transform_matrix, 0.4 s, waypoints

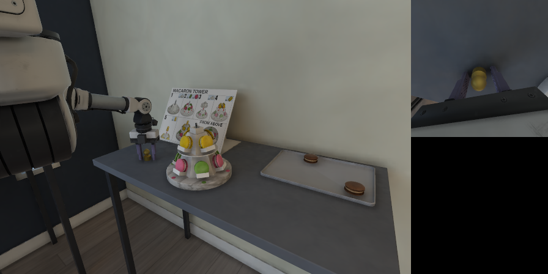R 759 255 863, 0 2 -100, 33 -94 -2, 48. Base. Camera 104 -311 1225, 87 38 -32, 39 -92 -5
matrix: 0.942 0.335 -0.005 0.759 0.335 -0.942 0.019 0.255 0.002 -0.020 -1.000 0.863; gripper: 0.048
base: 0.000 0.000 0.000

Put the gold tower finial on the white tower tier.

matrix: 0.942 0.334 -0.005 0.759 0.334 -0.942 0.019 0.255 0.002 -0.020 -1.000 0.863; gripper: 0.000
